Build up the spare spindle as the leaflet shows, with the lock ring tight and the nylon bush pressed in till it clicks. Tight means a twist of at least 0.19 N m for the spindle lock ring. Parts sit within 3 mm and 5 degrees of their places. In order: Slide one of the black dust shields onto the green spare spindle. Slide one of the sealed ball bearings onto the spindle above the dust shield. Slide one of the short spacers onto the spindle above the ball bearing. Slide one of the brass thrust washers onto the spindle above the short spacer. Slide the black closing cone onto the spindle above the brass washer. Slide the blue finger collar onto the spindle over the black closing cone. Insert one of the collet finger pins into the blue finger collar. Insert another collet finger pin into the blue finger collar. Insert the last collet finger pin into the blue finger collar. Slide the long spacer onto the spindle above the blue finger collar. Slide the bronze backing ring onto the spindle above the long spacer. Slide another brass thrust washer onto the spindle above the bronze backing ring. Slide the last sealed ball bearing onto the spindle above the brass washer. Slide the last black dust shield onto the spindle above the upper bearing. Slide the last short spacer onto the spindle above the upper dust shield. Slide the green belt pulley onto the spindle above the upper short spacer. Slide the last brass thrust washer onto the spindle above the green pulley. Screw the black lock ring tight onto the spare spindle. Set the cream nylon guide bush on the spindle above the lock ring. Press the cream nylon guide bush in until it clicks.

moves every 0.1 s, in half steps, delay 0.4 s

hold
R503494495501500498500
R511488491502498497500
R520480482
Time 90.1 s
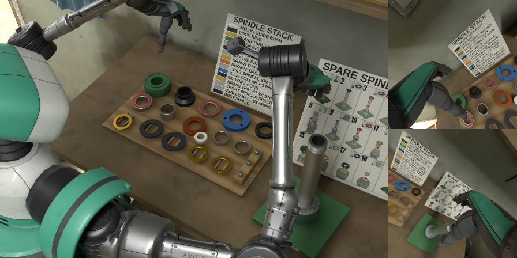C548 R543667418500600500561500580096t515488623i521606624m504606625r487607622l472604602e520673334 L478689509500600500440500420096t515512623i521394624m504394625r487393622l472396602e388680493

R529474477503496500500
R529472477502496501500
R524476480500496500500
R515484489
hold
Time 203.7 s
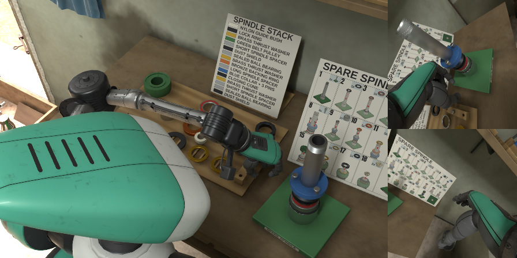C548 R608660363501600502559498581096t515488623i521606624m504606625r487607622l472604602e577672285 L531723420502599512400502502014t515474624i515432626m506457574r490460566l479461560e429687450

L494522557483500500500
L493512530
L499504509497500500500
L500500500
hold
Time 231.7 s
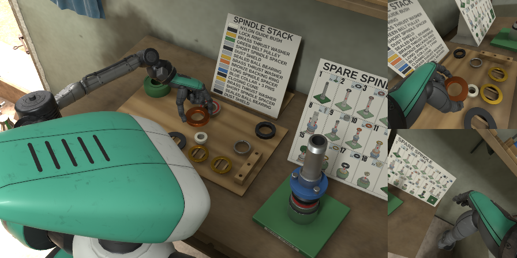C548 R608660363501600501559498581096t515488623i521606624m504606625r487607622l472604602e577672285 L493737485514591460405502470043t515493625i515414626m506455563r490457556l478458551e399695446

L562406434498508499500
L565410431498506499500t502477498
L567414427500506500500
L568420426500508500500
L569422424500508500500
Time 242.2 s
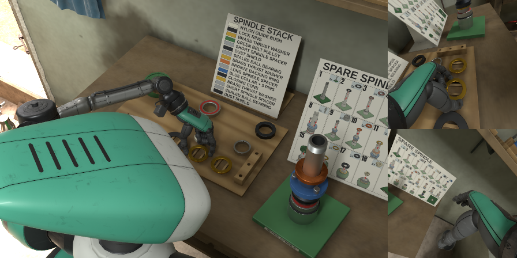C548 R608660363501600501559498581096t515488623i521606624m504606625r487607622l472604602e577672286 L492755462497595469401501514036t516489625i515420626m506456571r490460563l479461557e397701444

L515438496i502515498m500500497r500499497l500499498e504476508
L529420491
L543402484m500500497l500499498
L555394475i501515498m500499498r499499499
L562388468
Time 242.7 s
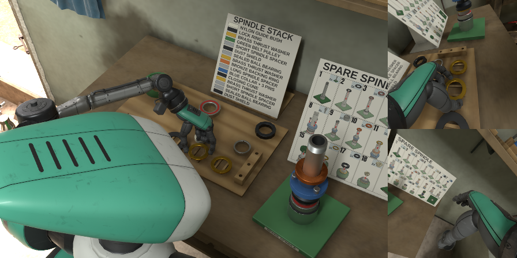C548 R608660364501600501559498581096t515488623i521606624m504606625r487607622l472604602e577672286 L492751462497595469401502514035t515488624i515420625m506456566r491460559l479460553e397699444

L564390462
L565394458500498500500r500498499l500499499e556464515
L564396455500496500500
L566400449500492500500
L567404445500490500500
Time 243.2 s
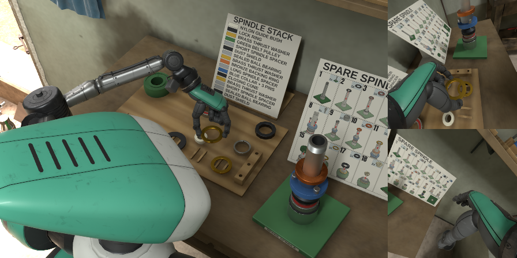C548 R608660363501600501559498581096t515488623i521606624m504606625r487607622l472604602e577672286 L504728457497595469401502514036t515488624i515420625m506455563r490459557l478459551e405694448

L567408437500490500500
L568412433501488498500
L570418427501486498500e565450492
L570424422498486499500e568446487
L572434416498486499500
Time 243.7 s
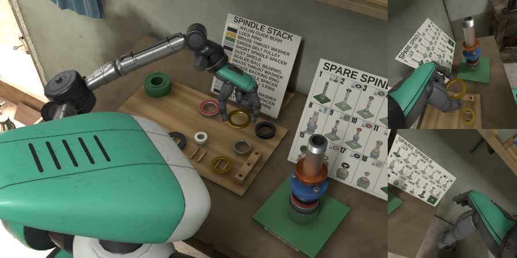C548 R608660363501600501559498581096t515488623i521606624m504606625r487607622l472604602e577672286 L523699444498595469400501509036t515488624i515420625m506455563r490457556l478458550e424683451

L575448413500488500500
L575466419501490498500
L573486429
L561504450e553488474
L547516469e536496481
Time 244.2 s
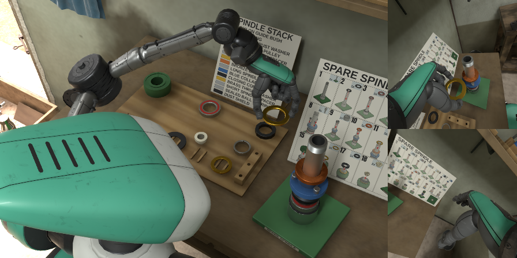C548 R608660363501600501559498581096t515488623i521606624m504606625r487607622l472604602e577672286 L541680424502595468400502497036t515488624i515420625m506455563r490457556l478458550e443670447

L524520487
L508516496t502484499
L499510502
hold
hold
